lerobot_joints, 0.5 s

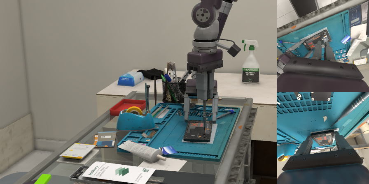R joints -20 43 57 61 76 37 -148, 402 74 25, -8 60 -80, -99 -14 0, 74. L joints 0 15 39 109 0 17 -30, 365 191 137, 0 0 -100, 50 87 0, 14. Torso joints 919. Base. Camera 121 1414 486, 33 -91 -26, -94 -33 -3
{"right_j1.pos": -20.0, "right_j2.pos": 42.7, "right_j3.pos": 56.9, "right_j4.pos": 60.8, "right_j5.pos": 76.1, "right_j6.pos": 37.2, "right_j7.pos": -147.9, "right_grip.pos": 79, "left_j1.pos": 0.4, "left_j2.pos": 15.4, "left_j3.pos": 38.9, "left_j4.pos": 108.8, "left_j5.pos": 0.0, "left_j6.pos": 16.7, "left_j7.pos": -30.1, "left_grip.pos": 15, "t1.pos": 919.1, "forward.pos": 0.0, "left.pos": 0.0, "turn_left.pos": 0.0}

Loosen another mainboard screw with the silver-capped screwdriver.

{"right_j1.pos": -19.9, "right_j2.pos": 42.8, "right_j3.pos": 56.8, "right_j4.pos": 60.9, "right_j5.pos": 75.8, "right_j6.pos": 37.3, "right_j7.pos": -147.8, "right_grip.pos": 72, "left_j1.pos": 0.6, "left_j2.pos": 15.7, "left_j3.pos": 39.0, "left_j4.pos": 108.7, "left_j5.pos": 0.3, "left_j6.pos": 16.6, "left_j7.pos": 33.4, "left_grip.pos": 0, "t1.pos": 919.0, "forward.pos": 0.0, "left.pos": 0.1, "turn_left.pos": 0.0}
